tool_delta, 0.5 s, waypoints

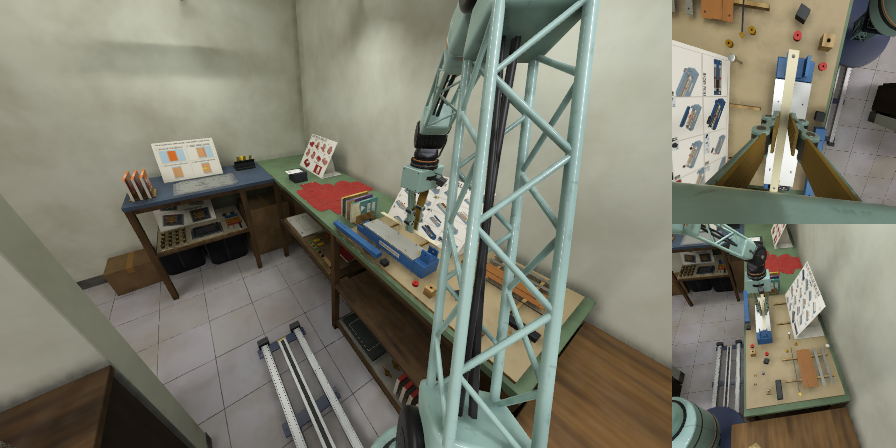R 302 477 756, 1 100 -1, -85 0 -53, 17. Base. Camera 648, 0 53 85, 100 0 0

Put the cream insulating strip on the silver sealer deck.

R449513546500498500492 B500500500
